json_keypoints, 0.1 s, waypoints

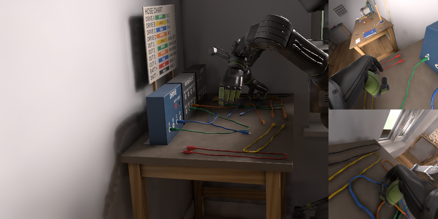R 325 -271 5, 8 -18 -98, -91 -42 1, 0, tips 19 37 106, 19 51 108, 7 45 63, -10 43 56, -22 42 51. L 399 283 137, 24 0 -97, 1 -100 0, 9, tips 18 -30 107, 18 -64 108, 7 -43 74, -10 -40 66, -21 -39 59. Base. Camera 142 1651 504, 32 -91 -26, -95 -31 -7
{"right": {"points": [315.4, -249.3, 122.8, 333.6, -266.3, 5.0, 315.4, -274.8, 5.1], "thumb": [18.8, 36.6, 105.8], "index": [19.4, 51.0, 107.5], "middle": [6.7, 44.6, 63.0], "ring": [-9.8, 42.6, 55.8], "little": [-21.9, 41.7, 50.6]}, "left": {"points": [370.2, 282.4, 253.5, 399.1, 268.2, 137.0, 398.8, 296.8, 137.0], "thumb": [17.5, -30.2, 106.6], "index": [17.6, -64.3, 107.8], "middle": [6.5, -43.4, 73.9], "ring": [-10.0, -39.8, 65.9], "little": [-21.5, -38.7, 59.2]}, "base": [0.0, 0.0, 0.000]}

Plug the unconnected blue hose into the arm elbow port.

{"right": {"points": [314.3, -249.9, 118.8, 332.0, -267.1, 0.9, 313.8, -275.3, 1.1], "thumb": [19.4, 51.8, 97.1], "index": [21.9, 37.8, 98.5], "middle": [6.7, 44.4, 63.2], "ring": [-10.2, 42.4, 56.1], "little": [-21.3, 41.1, 51.2]}, "left": {"points": [370.7, 284.4, 253.2, 399.2, 268.1, 136.9, 399.1, 298.0, 136.5], "thumb": [17.0, -29.4, 106.0], "index": [17.8, -65.0, 107.1], "middle": [6.5, -43.9, 73.2], "ring": [-10.0, -39.8, 66.0], "little": [-20.9, -39.0, 59.4]}, "base": [0.0, -0.4, 0.000]}
